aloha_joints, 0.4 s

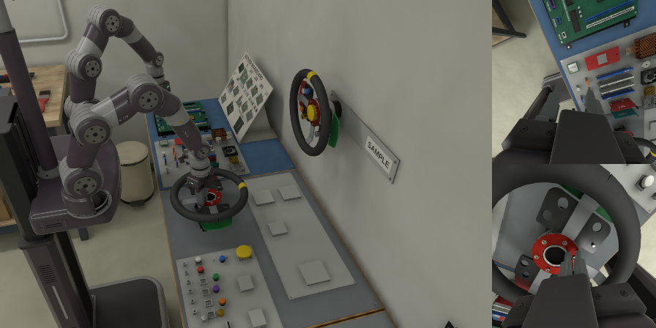R joints -12 21 35 98 0 26 59, 412 -111 966, 0 0 -100, -73 -68 0, 7. L joints 37 13 18 112 0 37 23, 334 393 1063, 1 0 -100, 87 -50 1, 46. Torso joints 785. Base. Camera 247 -1178 1951, 23 76 -61, 96 -28 2
[0.644, 0.229, 0.306, 1.961, 0.005, 0.637, 0.398, 0.49, -0.216, 0.369, 0.605, 1.709, 0.001, 0.459, 1.035, 0.08, 0.785, 0.000, 0.000, 0.000]

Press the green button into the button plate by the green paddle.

[0.643, 0.230, 0.306, 1.960, 0.005, 0.637, 0.399, 0.49, -0.216, 0.366, 0.604, 1.711, 0.000, 0.462, 1.036, 0.26, 0.785, 0.000, 0.000, 0.000]
